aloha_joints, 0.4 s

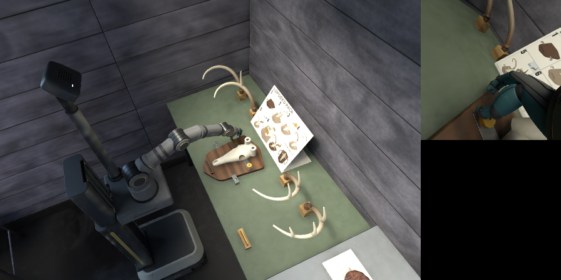R joints -8 67 9 59 2 19 -17, 662 176 41, 0 0 -100, 91 42 -1, 40, tips 17 14 104, 20 66 105, 5 67 105. Torso joints 589. Base. Camera 212 -837 1460, 17 59 -79, 92 -39 -9
[-0.144, 1.171, 0.160, 1.025, 0.038, 0.327, -0.301, 0.50, 0.017, 0.014, 0.104, 0.020, 0.066, 0.105, 0.005, 0.067, 0.105, 0.589, 0.000, 0.000, 0.000]

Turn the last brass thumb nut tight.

[-0.151, 1.240, 0.158, 0.894, 0.035, 0.386, -0.304, 0.41, 0.010, 0.020, 0.104, 0.020, 0.067, 0.105, 0.005, 0.067, 0.105, 0.589, 0.000, 0.000, 0.000]
